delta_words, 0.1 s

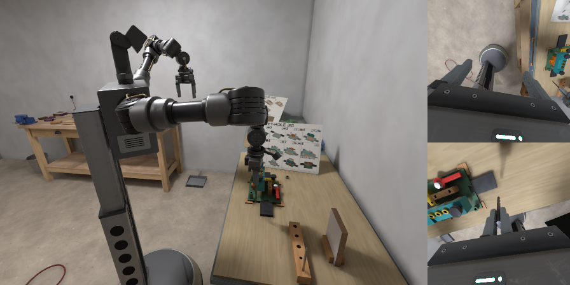R 153 496 771, 1 100 -1, -30 -1 -95, 9. L -175 202 1279, 0 100 0, 81 0 -59, 110. Base. Camera 691, -2 37 93, 100 5 0

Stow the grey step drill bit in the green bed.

R left 3 away 64 ccw 12 close 9 L right 0 tipaway 0 B500500500
